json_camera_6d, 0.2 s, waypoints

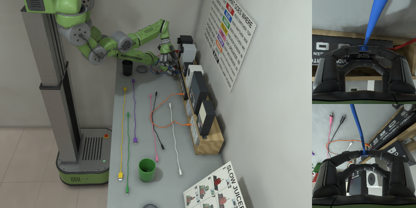R 95 -241 1561, 21 91 34, 78 -37 50, 14, tips 18 -13 130, 18 17 131, -18 4 131, -18 -5 131. L 155 -248 1790, 84 28 47, -19 -65 73, 14, tips 19 14 130, 18 -17 130, -18 -5 130, -18 5 130. Base. Camera 1070, 9 -73 -68
{"right": {"position": [0.095, -0.241, 1.561], "rotation": [-0.588, -0.161, 0.793, 0.780, -0.372, 0.503], "gripper": 0.014, "thumb": [0.018, -0.013, 0.130], "index": [0.018, 0.017, 0.131], "middle": [-0.018, 0.004, 0.131], "ring": [-0.018, -0.005, 0.131]}, "left": {"position": [0.155, -0.248, 1.790], "rotation": [-0.509, 0.704, 0.495, -0.192, -0.654, 0.732], "gripper": 0.014, "thumb": [0.019, 0.014, 0.130], "index": [0.018, -0.017, 0.130], "middle": [-0.018, -0.005, 0.130], "ring": [-0.018, 0.005, 0.130]}, "base": [0.000, 0.000, 0.000]}

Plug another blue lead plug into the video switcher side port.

{"right": {"position": [0.096, -0.241, 1.562], "rotation": [-0.588, -0.164, 0.792, 0.782, -0.369, 0.503], "gripper": 0.000, "thumb": [0.018, 0.003, 0.119], "index": [0.018, -0.008, 0.113], "middle": [-0.018, -0.021, 0.109], "ring": [-0.018, 0.020, 0.110]}, "left": {"position": [0.167, -0.253, 1.792], "rotation": [-0.496, 0.710, 0.500, -0.196, -0.652, 0.732], "gripper": 0.000, "thumb": [0.018, -0.005, 0.117], "index": [0.018, 0.013, 0.110], "middle": [-0.018, 0.021, 0.109], "ring": [-0.018, -0.021, 0.108]}, "base": [0.000, 0.000, -0.001]}
